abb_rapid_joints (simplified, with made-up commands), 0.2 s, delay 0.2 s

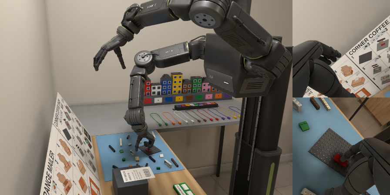R joints 79 21 -128 85 99 -69 -133, 403 -157 829, 21 -6 -98, -94 -29 -18, 39, tips 12 4 104, 13 74 105, 5 37 63, -8 33 55, -18 33 50. L joints 124 12 -110 87 88 -69 76, 568 -22 1251, 0 0 -100, -100 0 0, 81, tips 13 10 103, 18 -89 104, 3 -90 105, -11 -90 102, -24 -88 86. Torso joints 834. Base. Camera 697 897 1412, -27 -92 -29, -96 27 1
T_ROB_R: MoveAbsJ [78.8,20.7,-128.2,84.8,99.4,-69.4,-133.1], v10, fine, tool0;
T_ROB_R: g_MoveTo 38.7;
T_ROB_R: Set_thumb [12.2,4.2,104.4];
T_ROB_R: Set_index [12.9,74.4,105.5];
T_ROB_R: Set_middle [5.1,36.6,62.8];
T_ROB_R: Set_ring [-8.1,33.4,55.2];
T_ROB_R: Set_little [-18.0,32.9,50.4];
T_ROB_L: MoveAbsJ [123.9,12.1,-110.1,87.2,87.8,-69.1,76.0], v10, fine, tool0;
T_ROB_L: g_MoveTo 80.6;
T_ROB_L: Set_thumb [12.7,10.4,103.3];
T_ROB_L: Set_index [17.7,-89.1,104.2];
T_ROB_L: Set_middle [3.3,-89.6,105.2];
T_ROB_L: Set_ring [-10.5,-90.1,102.1];
T_ROB_L: Set_little [-23.7,-87.9,85.7];
Set_torso [834.1];
Set_base [0.0,0.0,0.0];

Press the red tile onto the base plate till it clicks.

T_ROB_R: MoveAbsJ [75.5,19.2,-128.2,80.0,98.6,-68.3,-135.1], v100, fine, tool0;
T_ROB_R: g_MoveTo 38.9;
T_ROB_R: Set_thumb [12.6,4.5,104.4];
T_ROB_R: Set_index [12.9,74.3,105.5];
T_ROB_R: Set_middle [5.1,36.6,63.1];
T_ROB_R: Set_ring [-8.1,33.3,55.1];
T_ROB_R: Set_little [-17.7,33.0,50.0];
T_ROB_L: MoveAbsJ [123.5,11.7,-110.2,86.1,87.9,-69.0,75.3], v30, fine, tool0;
Set_base [-0.1,0.1,0.0];
